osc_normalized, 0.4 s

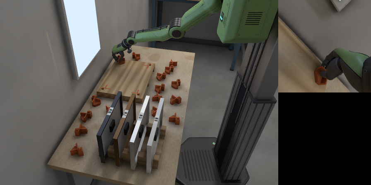R 624 -425 74, -5 -26 -96, 98 -22 1, 5, tips 15 37 124, 24 57 125, 6 57 125, -10 43 55. Base. Camera 492 1010 972, 0 -77 -64, -100 1 0

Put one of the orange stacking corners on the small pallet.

[-0.037, -0.017, 0.163, -0.002, -0.013, -0.057, 0.49, 0.001, -0.058, 0.001, 0.001, 0.050, 0.000, 0.000, 0.057, 0.000, 0.000, -0.014, 0.033, 0.000, 0.000, 0.000]
